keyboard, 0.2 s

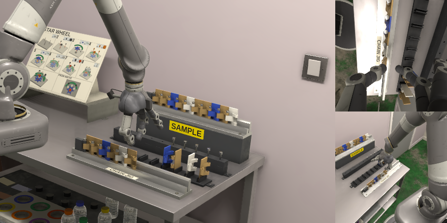R -60 638 1771, 7 99 13, 50 -14 85, 22, tips 0 -24 175, 30 112 167, 0 22 178, -30 113 167. Base. Camera 775, 2 29 96, 100 -8 0

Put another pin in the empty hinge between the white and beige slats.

> d21 r2 w28 k1 q11 z2 index 0 7 -6 ring 0 7 -6
